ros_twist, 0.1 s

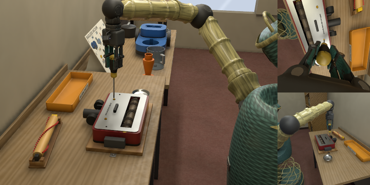R 677 -286 209, 0 0 -100, 87 -50 0, 31. Camera 432 1051 744, 9 -89 -44, -99 -11 2

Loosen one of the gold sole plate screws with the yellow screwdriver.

twist: {linear: {x: -0.001, y: 0.007, z: -0.002}, angular: {x: 0.01, y: 0.00, z: -2.09}}
gripper: {position: 0.021}
